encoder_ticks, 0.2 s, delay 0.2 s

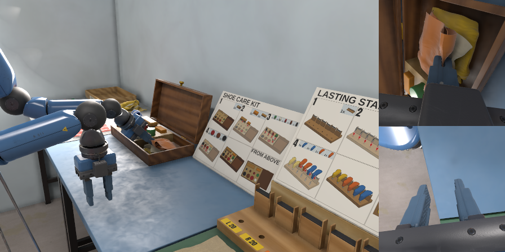R joints 18 -17 123 0 -106 72, 315 -291 99, 1 0 -100, 100 1 1, 39. L joints -18 13 75 -18 -46 -65, 648 86 72, 70 1 -71, -71 2 -70, 3. Torso joints 722. Base. Camera 105 -1068 548, 51 80 -31, 84 -54 0
2251,1856,3451,2048,841,2862,39,1846,2192,2902,1843,1526,1303,3,722,0,0,2048

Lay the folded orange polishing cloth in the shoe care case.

2251,1856,3451,2048,841,2862,39,1847,2190,2903,1843,1533,1305,18,722,0,0,2048
